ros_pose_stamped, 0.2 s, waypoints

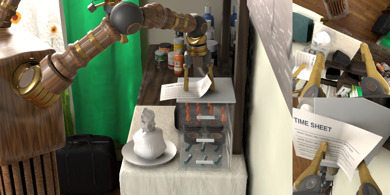R 567 -323 544, 5 -3 -100, 79 -61 6, 72. L 429 -14 671, 0 1 -100, 0 100 1, 100. Camera -400 -1506 1223, 49 76 -43, 84 -55 -3
right_pose: {position: {x: 0.5674, y: -0.3229, z: 0.5445}, orientation: {x: 0.898, y: 0.438, z: 0.014, w: 0.024}}
right_gripper: {position: 0.0723}
left_pose: {position: {x: 0.4287, y: -0.0136, z: 0.6713}, orientation: {x: -0.001, y: -1.000, z: -0.003, w: 0.000}}
left_gripper: {position: 0.1000}

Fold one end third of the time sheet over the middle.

right_pose: {position: {x: 0.5646, y: -0.3204, z: 0.5481}, orientation: {x: 0.893, y: 0.436, z: 0.047, w: 0.103}}
right_gripper: {position: 0.0720}
left_pose: {position: {x: 0.4295, y: -0.0141, z: 0.6711}, orientation: {x: -0.001, y: -1.000, z: -0.002, w: 0.000}}
